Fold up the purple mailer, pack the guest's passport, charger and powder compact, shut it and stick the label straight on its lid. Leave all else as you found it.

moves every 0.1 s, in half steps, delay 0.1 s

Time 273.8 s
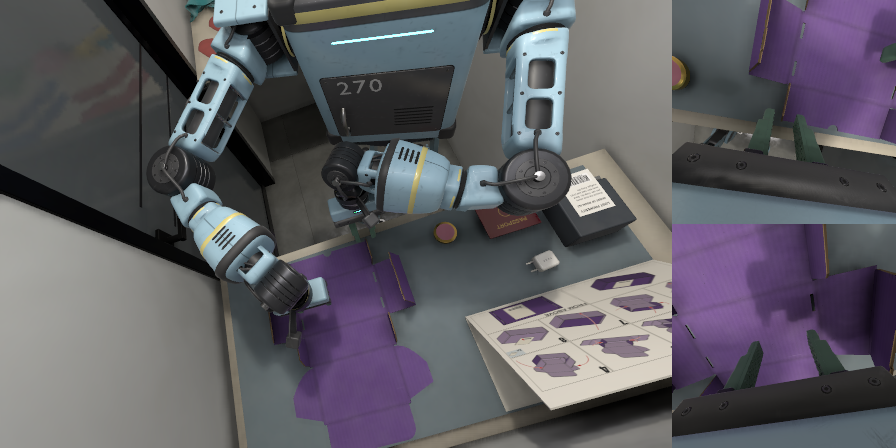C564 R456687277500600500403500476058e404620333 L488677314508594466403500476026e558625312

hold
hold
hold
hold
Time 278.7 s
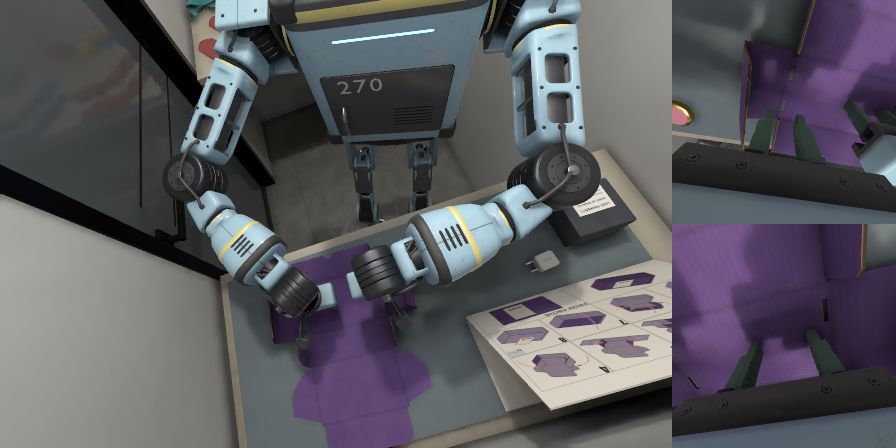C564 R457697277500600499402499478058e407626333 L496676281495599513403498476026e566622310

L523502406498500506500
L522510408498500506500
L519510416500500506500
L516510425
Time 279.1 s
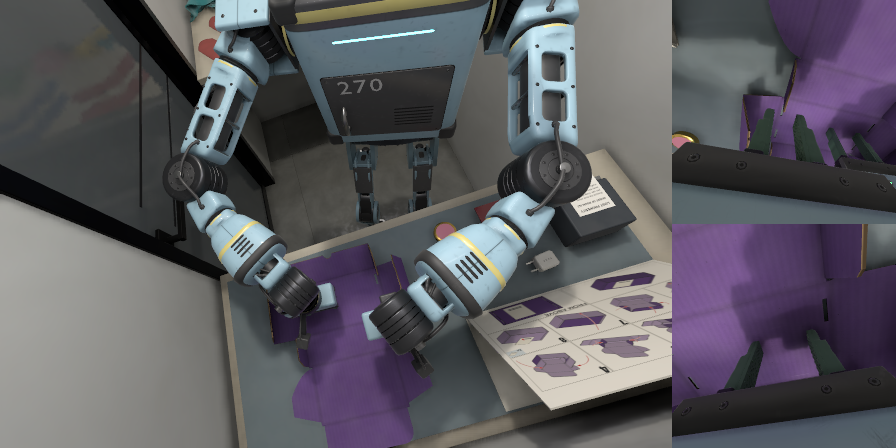C564 R457697277499600499402499478058e407626333 L502676262490599512403494476026e560619311

L510508453499500502500
L502504482
hold
hold
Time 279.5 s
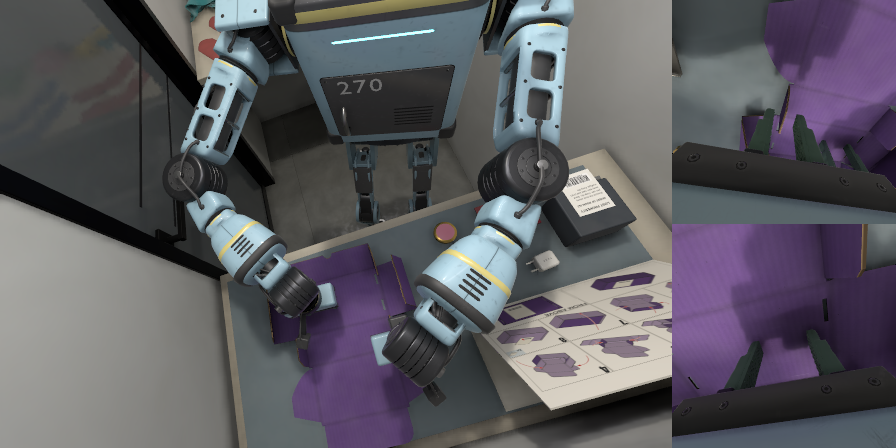C564 R457697277500600499402499478058e407626333 L503677256489599512403493476026e554618311

hold
L497504497
L496506494
hold
hold
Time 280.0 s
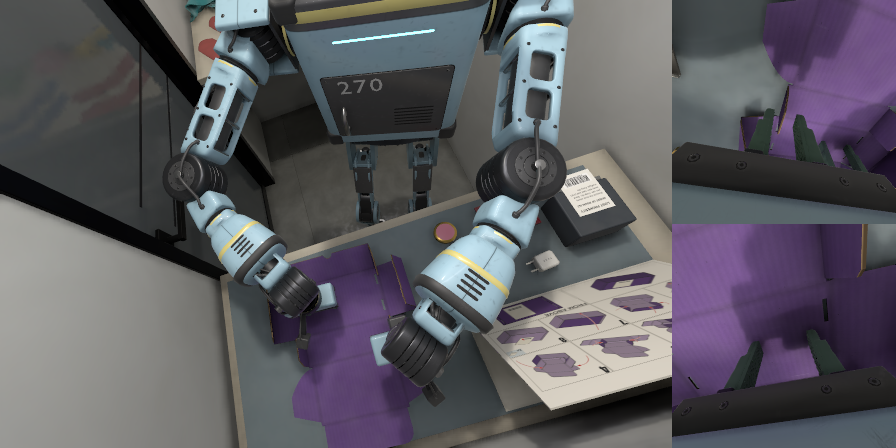C564 R457697277500600499402499478058e407626333 L503677256490599512403493476026e553618312

hold
L496528492500504500500
L493554489500506500496
L491558495
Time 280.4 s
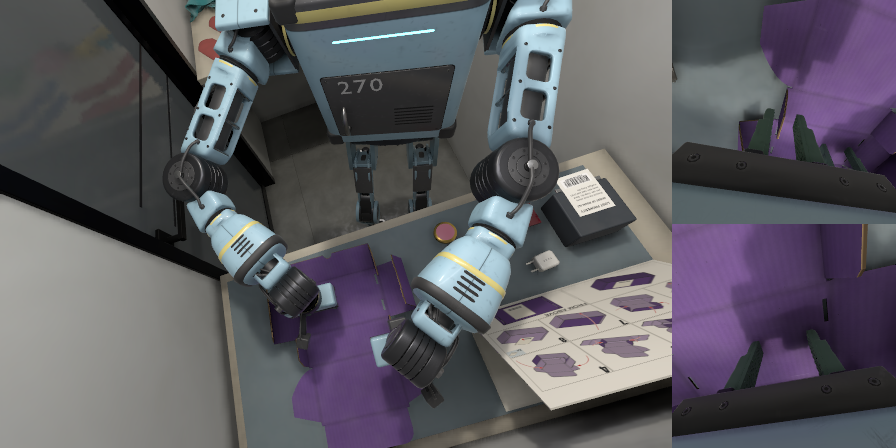C564 R457697277499600499402499478058e407626333 L503681255490599512403492478026e551618312

L492542497
L496524499
hold
hold
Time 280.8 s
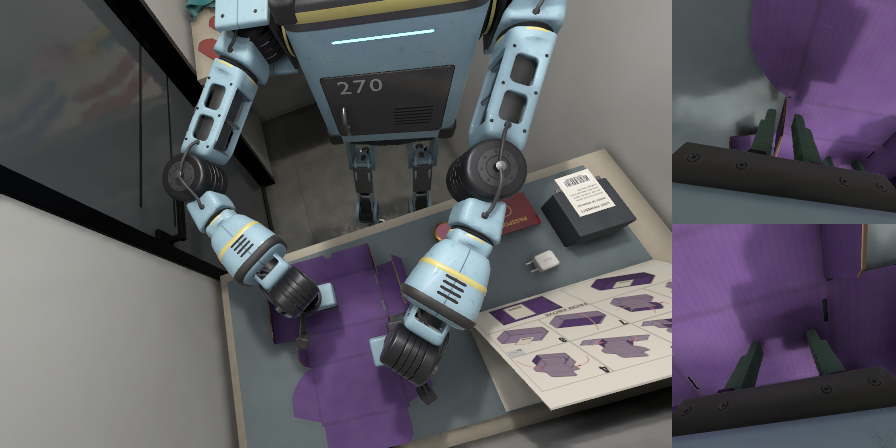C564 R457697277500600499402499478058e407626333 L502688255490599512403493479022e543620315

L499504497500500500496
hold
L501502498500500500496
hold
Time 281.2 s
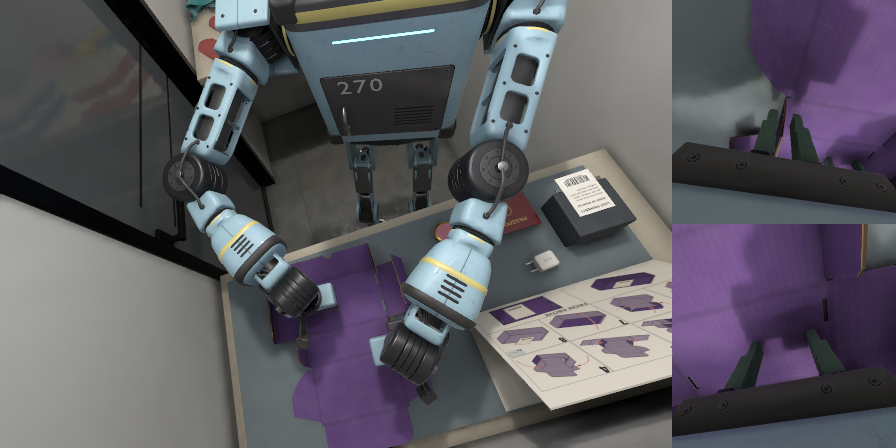C564 R457697277500600499402499478058e407626333 L502688255490599512403492479014e544621315

hold
L497504497
L497504497502500501496
hold
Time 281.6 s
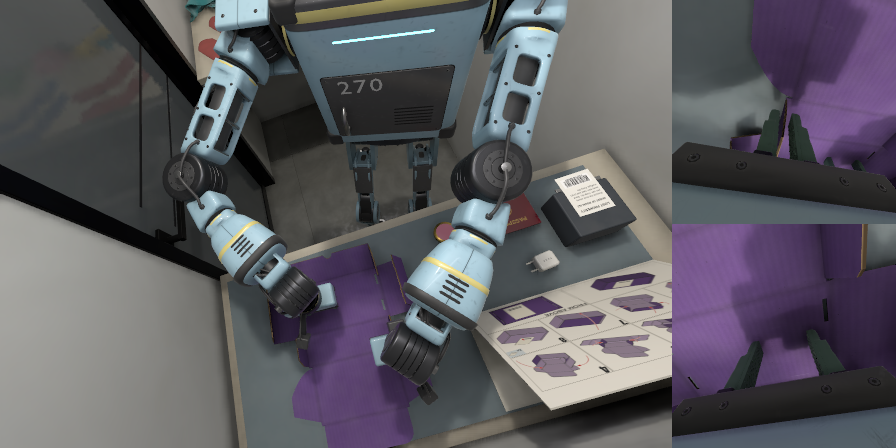C564 R457697277500600499402499478058e407626333 L502688255489599512403492479010e543621315

L499502497501500498497
hold
L499502497500500500497
hold
